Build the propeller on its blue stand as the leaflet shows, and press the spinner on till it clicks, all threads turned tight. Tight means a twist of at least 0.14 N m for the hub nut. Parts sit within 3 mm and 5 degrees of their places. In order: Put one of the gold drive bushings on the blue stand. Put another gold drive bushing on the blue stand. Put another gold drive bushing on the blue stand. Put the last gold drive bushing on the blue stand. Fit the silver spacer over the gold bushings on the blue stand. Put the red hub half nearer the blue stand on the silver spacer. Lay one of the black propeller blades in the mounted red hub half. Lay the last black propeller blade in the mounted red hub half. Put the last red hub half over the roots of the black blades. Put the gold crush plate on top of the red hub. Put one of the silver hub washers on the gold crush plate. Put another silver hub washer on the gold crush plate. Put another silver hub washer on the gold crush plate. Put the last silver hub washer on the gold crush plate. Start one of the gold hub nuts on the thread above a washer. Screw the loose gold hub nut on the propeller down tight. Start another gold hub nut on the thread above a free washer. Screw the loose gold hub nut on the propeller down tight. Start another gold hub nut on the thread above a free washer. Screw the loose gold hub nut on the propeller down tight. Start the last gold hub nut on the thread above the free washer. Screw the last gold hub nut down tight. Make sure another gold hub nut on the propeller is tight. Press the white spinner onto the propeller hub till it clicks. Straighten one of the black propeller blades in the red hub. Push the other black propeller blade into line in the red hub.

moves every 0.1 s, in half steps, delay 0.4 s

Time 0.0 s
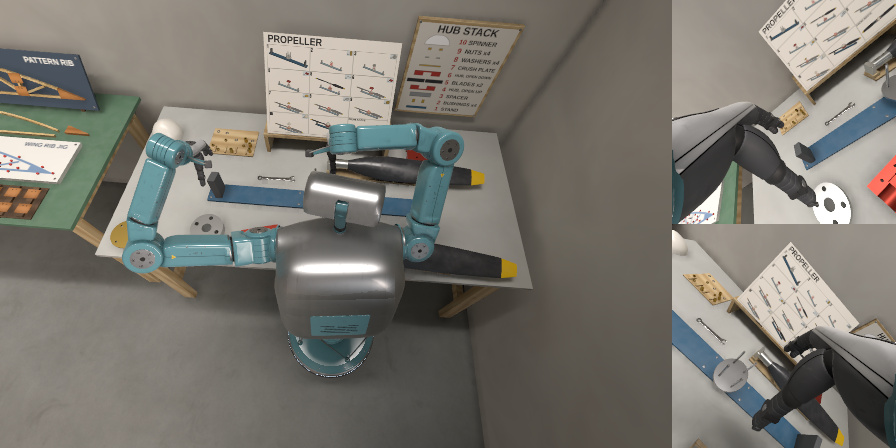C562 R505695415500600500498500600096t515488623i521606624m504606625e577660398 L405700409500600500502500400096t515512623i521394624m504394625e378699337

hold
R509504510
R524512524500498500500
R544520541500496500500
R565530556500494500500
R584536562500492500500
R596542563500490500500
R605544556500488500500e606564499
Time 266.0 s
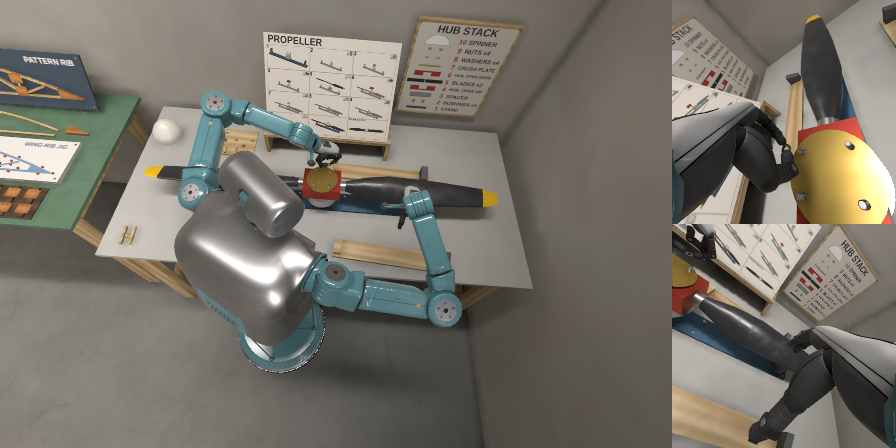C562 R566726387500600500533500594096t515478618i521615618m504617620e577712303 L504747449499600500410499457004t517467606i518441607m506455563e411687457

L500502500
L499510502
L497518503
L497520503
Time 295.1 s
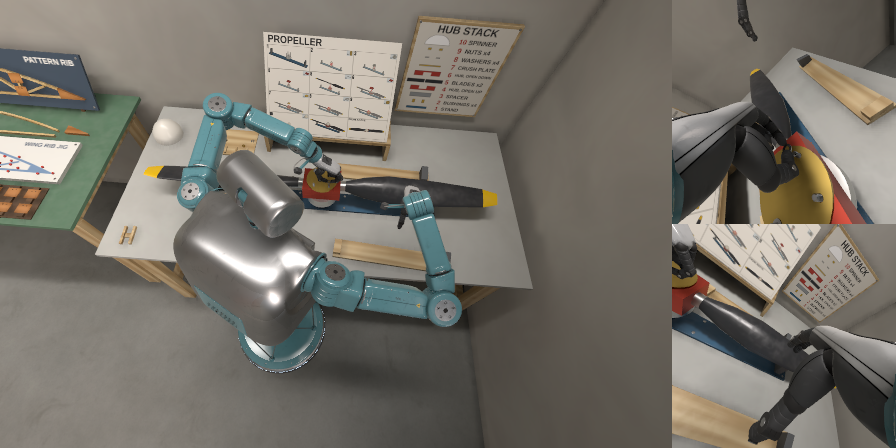C562 R565726387500600500533500594096t515478618i521615618m504617620e577712303 L503749431499600500400499508003t518467607i518441608m507456566e412689458

L501512502
L501506502
L498504501
L498504499
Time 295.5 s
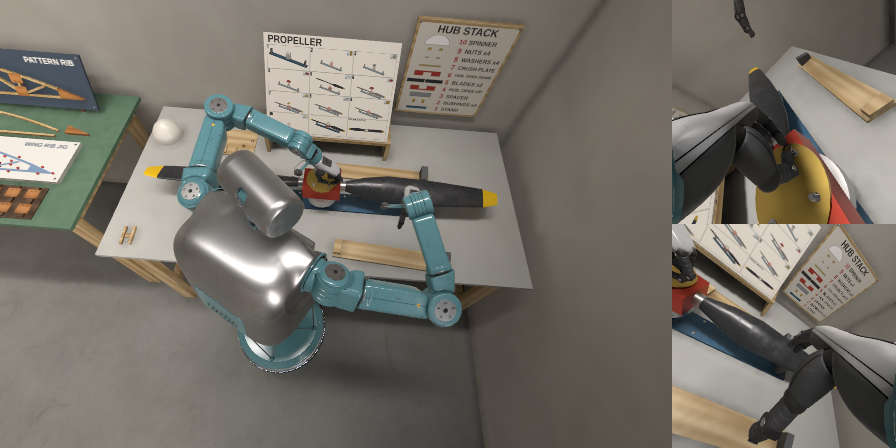C562 R565726387500600500533500594096t515478618i521615618m504617620e577712303 L503752431499600500400499508003t518467607i518441608m507456566e412691458

hold
L499502496
L501502498
L504502499
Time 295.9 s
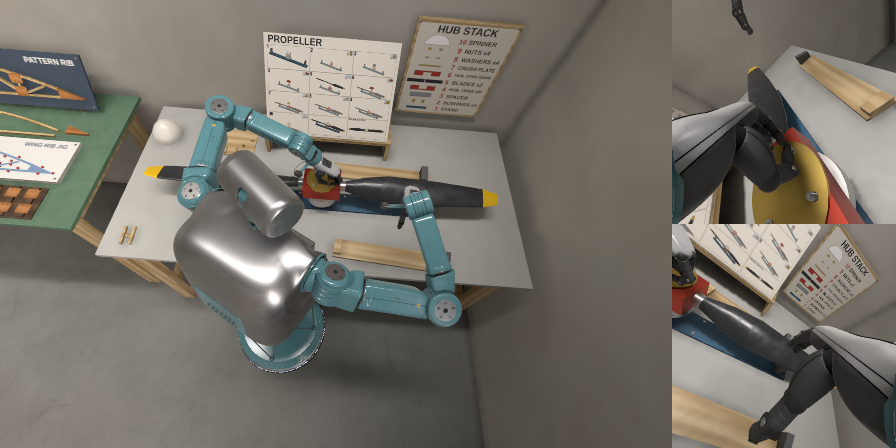C562 R565726387500600500533500594096t515478618i521615618m504617620e577712303 L503754431500600500400500508003t518467607i518441608m507456566e412692458

L502500501
L501500504
L499500504
L496502501
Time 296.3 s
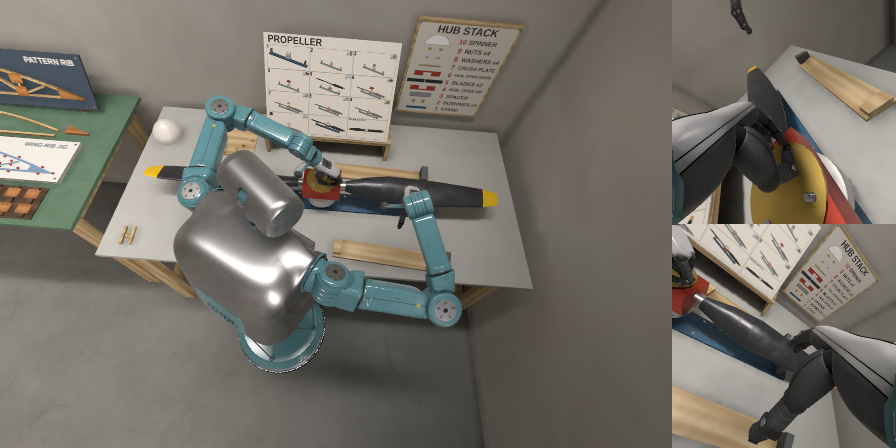C562 R565726387500600500533500594096t515478618i521615618m504617620e577712303 L503754431499600500400499508003t517467607i518441608m507456566e412692458

hold
L499502496
hold
L501502498
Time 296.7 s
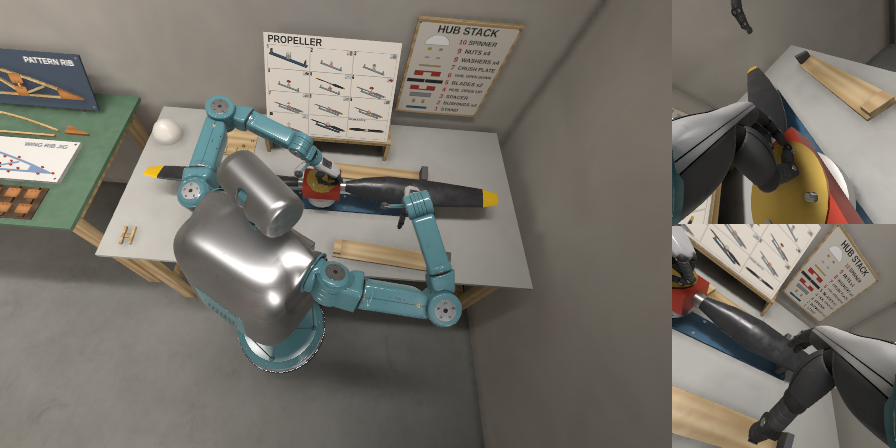C562 R565726387500600500533500594096t515478618i521615618m504617620e577712303 L504754431500600500400500508003t518467607i518441608m507456566e412692458

L502504499
L500506500
L501510502
L500512500
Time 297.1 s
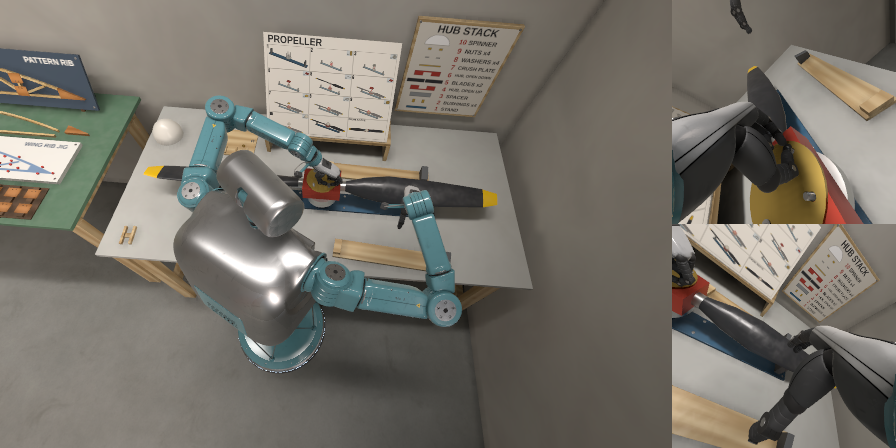C562 R565726387500600500533500594096t515478618i521615618m504617620e577712303 L503754431500600500400500508003t517467607i518441608m507456566e412693458

L500508500
hold
hold
Lt500499499i500502499
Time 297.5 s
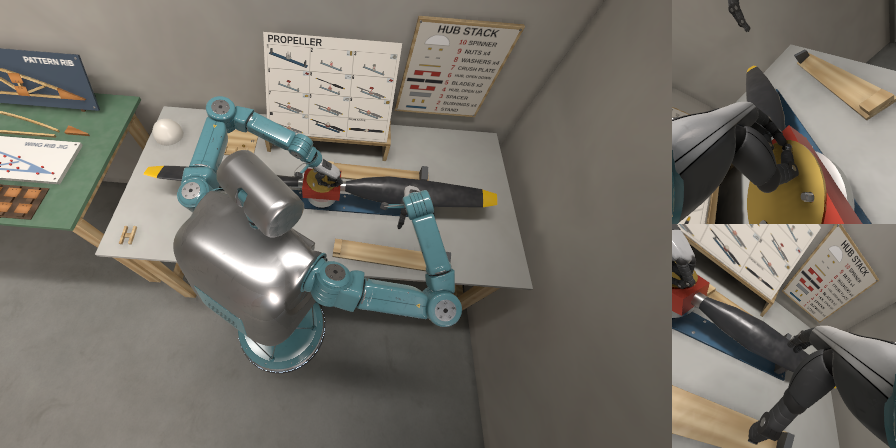C562 R565726387500600500533500594096t515478618i521615618m504617620e577712303 L504756431499600500400499508003t517467607i518441608m507456566e413693458

Li500501500
Lt500501500i500499500
Lt500502500
Lt500503501i500498500
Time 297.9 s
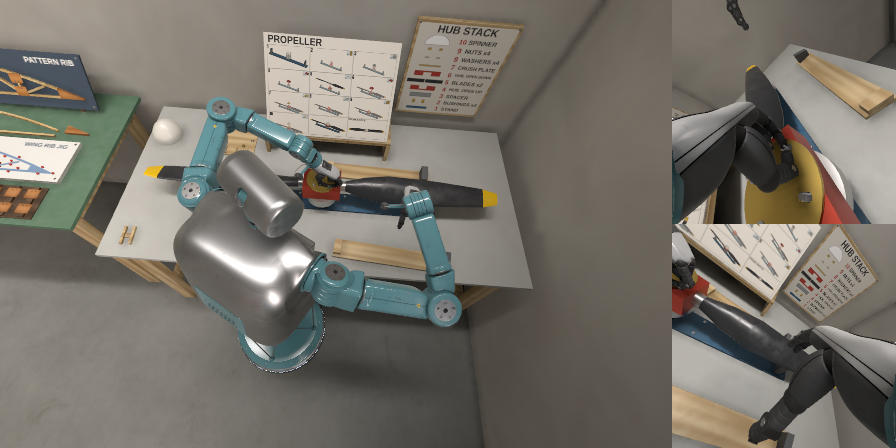C562 R565726387500600500533500594096t515478618i521615618m504617620e577712303 L503757431499600500400499508003t517467607i518441608m507456566e413694458

Lt500506501i499493500m500501503
Lt500504500m500501505
Lm500500506
Lm500500505
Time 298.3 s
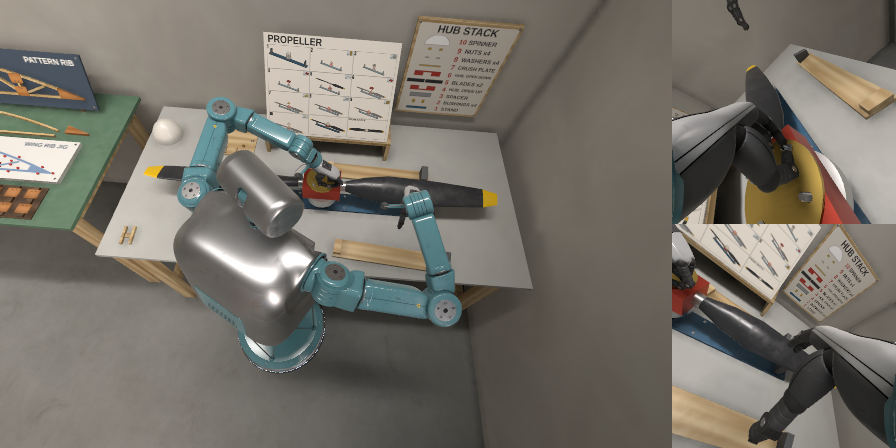C562 R565726387500600500533500594096t515478618i521615618m504617620e577712303 L503757431499600500400500508004t517468606i518441608m507456566e413694458

hold
hold
hold
L500480500t500501500i500499500e498484499
